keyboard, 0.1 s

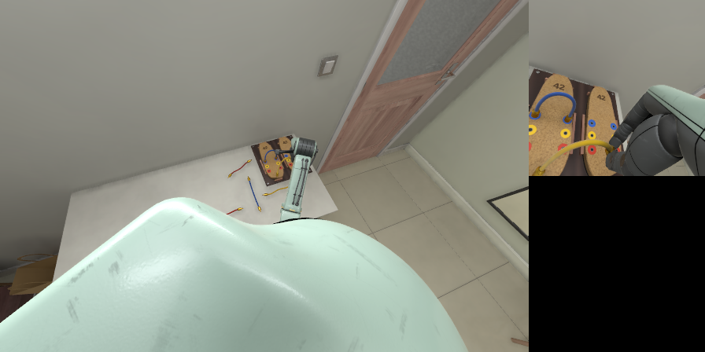R 147 736 532, -1 100 0, 17 0 99, 0, tips 17 44 148, 22 69 151, 8 54 76, -14 51 68. Base. Head 43 60. Camera 1721, 0 87 50, 100 0 0

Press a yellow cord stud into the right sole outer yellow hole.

> a1 s8 k2 e7 j2
